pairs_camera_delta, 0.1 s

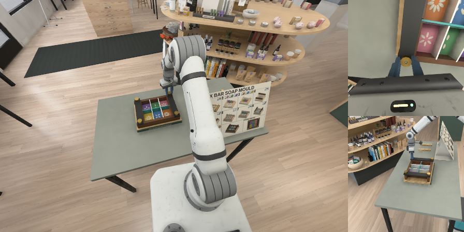R -34 -167 936, 0 60 80, -88 38 -28, 27. Base. Camera 1563, 0 -60 -80

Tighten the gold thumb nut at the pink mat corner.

position x=+0 y=-1 z=+0 rotation rx=+0.0 ry=-7.5 rz=-10.0 grip=+15 | base forward=+0 left=+0 turn_left=+0.0
